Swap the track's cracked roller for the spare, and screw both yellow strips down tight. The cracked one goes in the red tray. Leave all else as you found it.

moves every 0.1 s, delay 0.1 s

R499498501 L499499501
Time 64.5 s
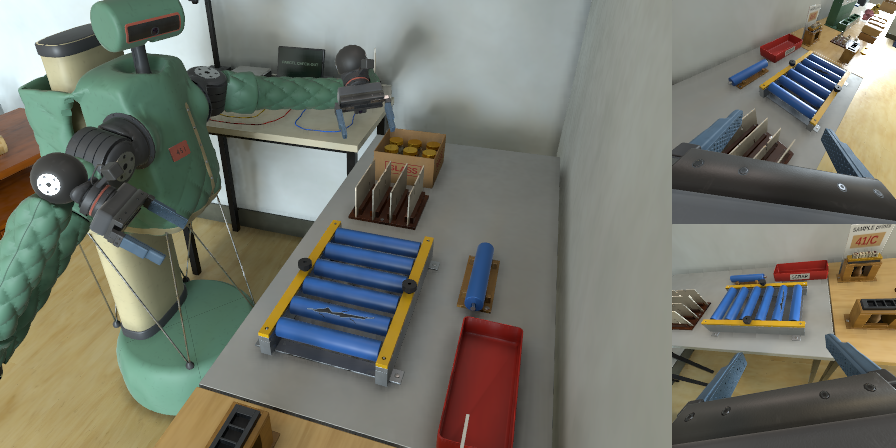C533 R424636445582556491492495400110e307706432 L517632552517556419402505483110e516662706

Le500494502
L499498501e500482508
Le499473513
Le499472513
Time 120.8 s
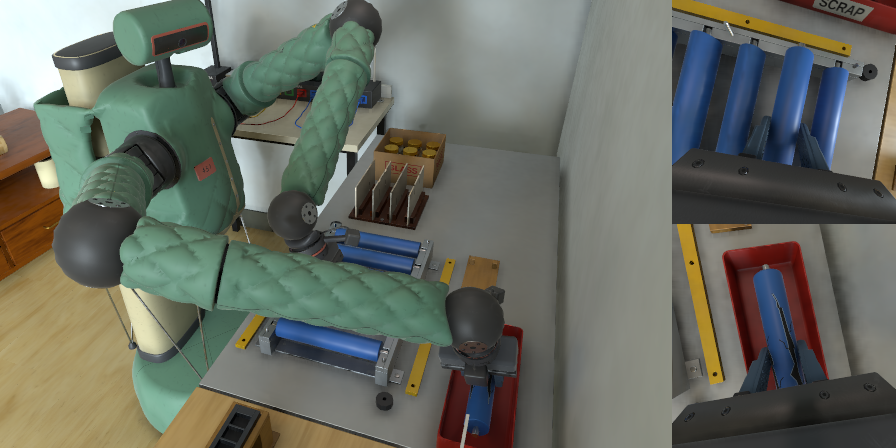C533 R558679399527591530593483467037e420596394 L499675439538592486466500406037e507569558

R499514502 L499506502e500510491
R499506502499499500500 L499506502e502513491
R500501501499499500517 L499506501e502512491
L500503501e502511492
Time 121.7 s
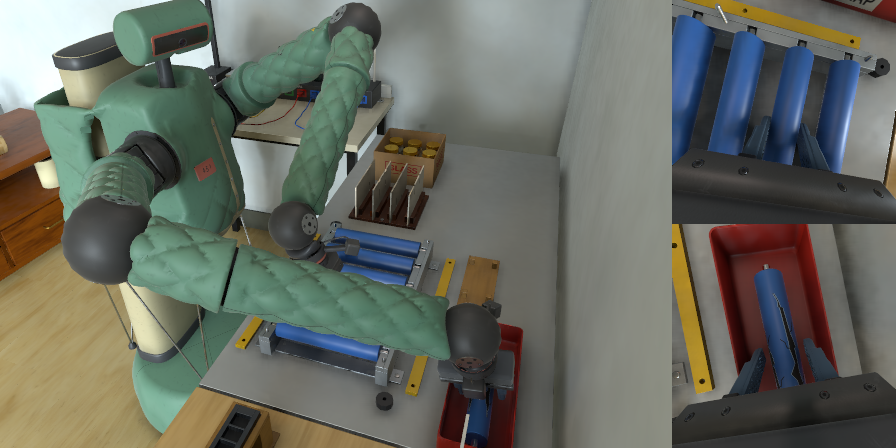C533 R558685399527592529593483467054e422595395 L499680439538592486466500406037e506571556

L499498502
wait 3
L500498501500500500513
hold
hold
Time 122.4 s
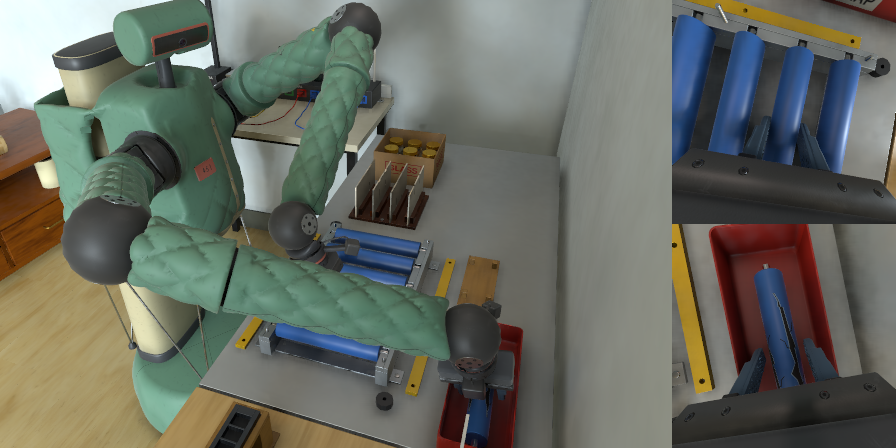C533 R558685399527592529593483467054e422595395 L499680439538591486466500406037e506571556

hold
L499499501
hold
R499494501 L499495501
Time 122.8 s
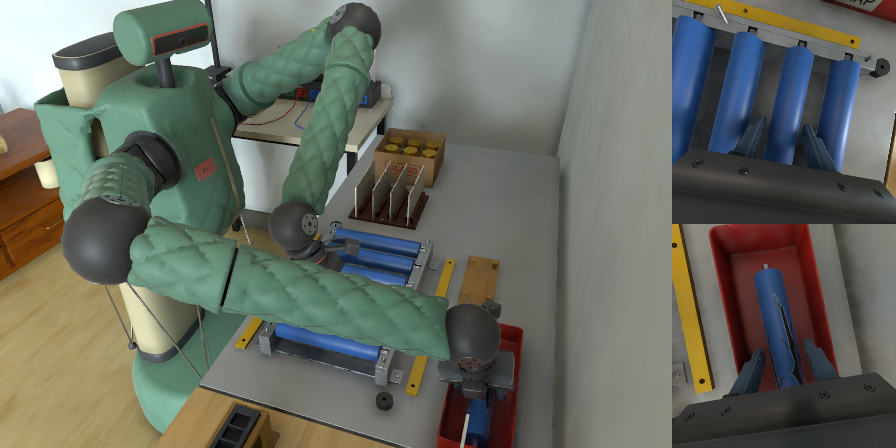C533 R558685399527592529593483467054e422595395 L499680439538592486466500406050e506571556

R499486501 L499488502
R500474501 L499478502
R500461502 L499468502501502500500
R498454508499500501481 L494463507505510501485
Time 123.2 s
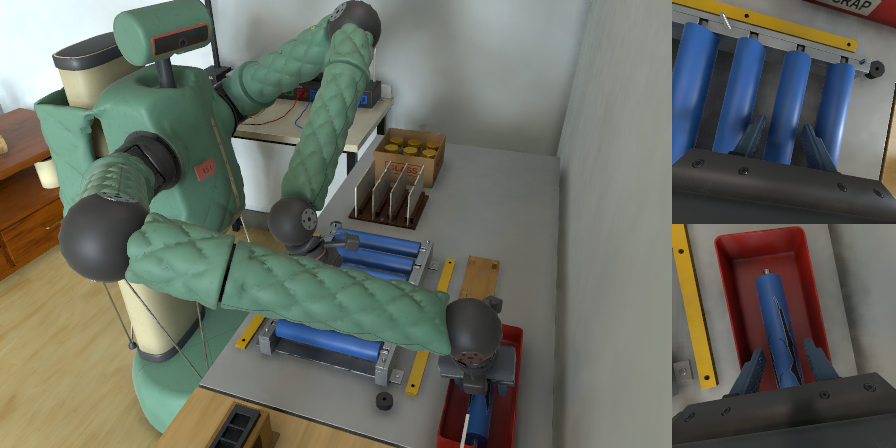C533 R558678399527592529593483467054e420591396 L499674439538591486466500406050e506568559

R495453518497501503500 L486465518510522502500
R492463532494501506500 L479474527513531503500
R490479547492501509500 L476486533514534504500
R489494555492501510500 L475497533514534505500
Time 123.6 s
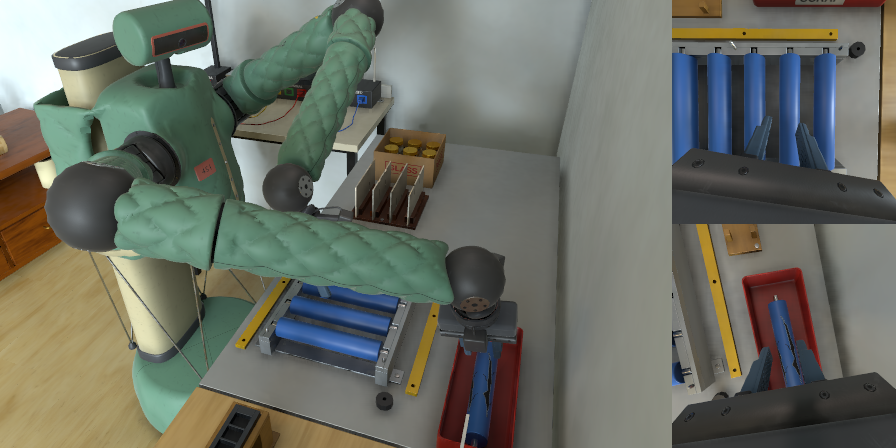C533 R556663405524594525593485467035e419582399 L493663445532594488442509419035e509565566

R488500556491501510500e521474522 L475501532513535506500
R487501557491501510500e521482519 L473501532512536506500
R486500557491501510500e520496510 L474500533510536506500
R487503553492501509500e521505506 L474500533509535507500
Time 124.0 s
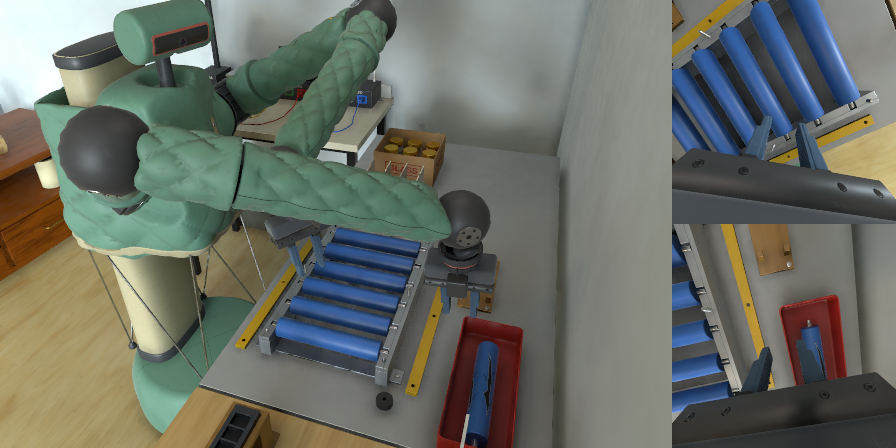C533 R551663428511599512594493467035e424569409 L483662458519598493410514460035e518570574

R489510548493501508500e524509505 L473499533508536507500
R493516535495501506500e523515501 L474504533507535507500
R496519519 L476512531506533507500
R497516506499500501500 L482518523504525506500
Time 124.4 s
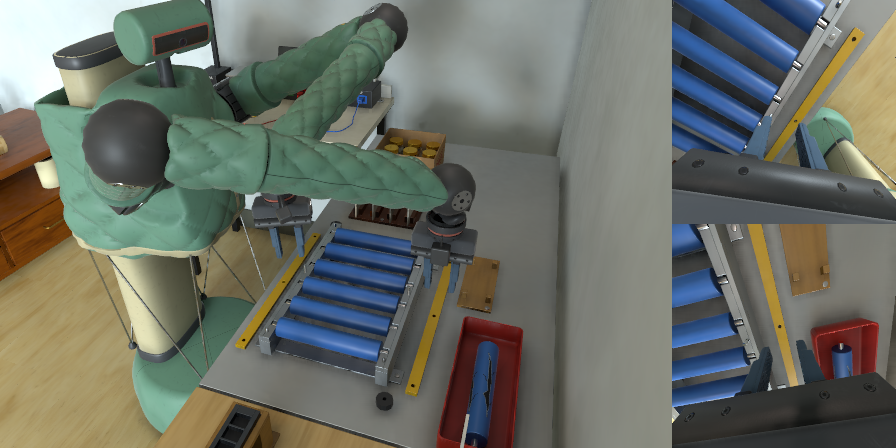C533 R546667446501600501594499466035e430570411 L471663471507600497401507510035e525577580

R499507501 L490520512502514504500
L495515505
hold
L499500502500500500500
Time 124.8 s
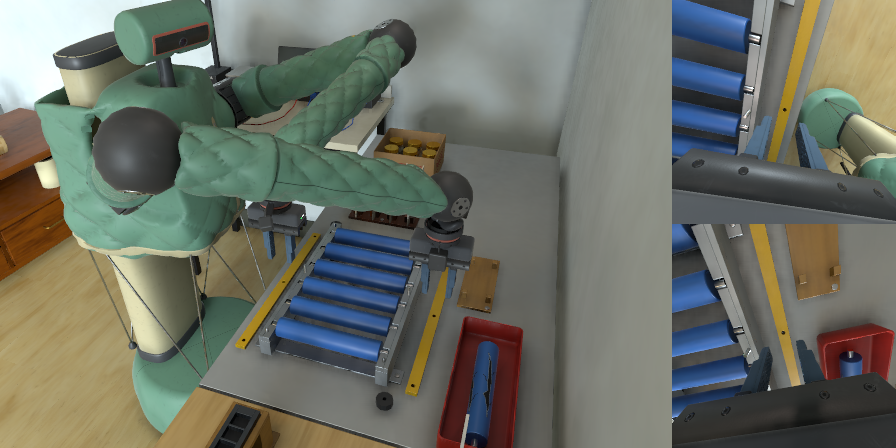C533 R545671447500600500594500466035e432572411 L467671476500600500406500534035e530586581

hold
hold
R499512501 L500512500
R499525501 L500525501
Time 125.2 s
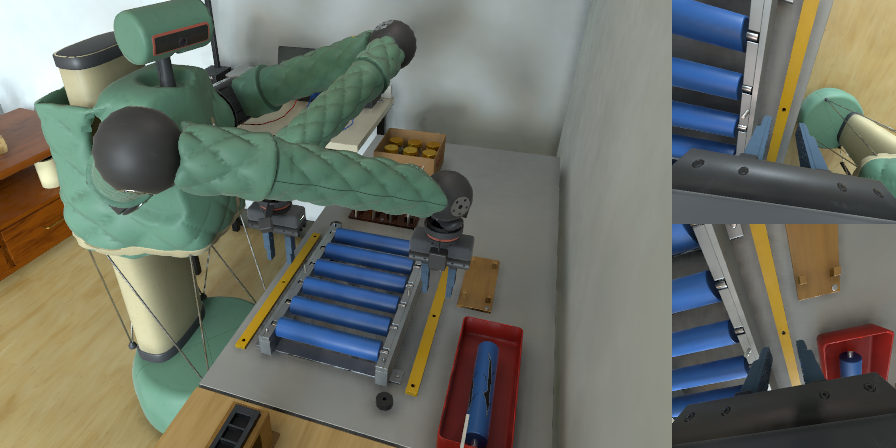C533 R545671448500600500594500466035e432572411 L466671477500600500406500534035e530586581

R499535501 L499535501e504520490
R500532501 L500533501e503519490
R499526502 L499526501e503517492
R499516502 L499516501e503514495
